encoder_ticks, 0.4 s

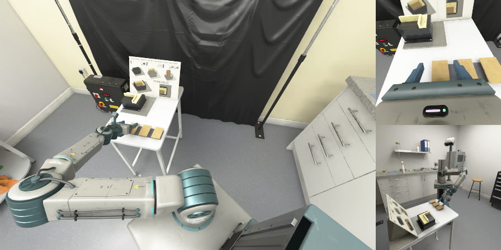R joints -58 77 -62 105 19 11 -109, 645 -25 72, 49 -67 -56, -81 -59 1, 76. Torso joints 455. Base. Camera -20 100 761, 47 -42 -77, -67 -74 0
1388,2928,1347,3243,2260,2171,808,76,455,0,0,2048

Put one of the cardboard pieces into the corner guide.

1360,2935,1350,3263,2265,2173,825,76,455,0,0,2048
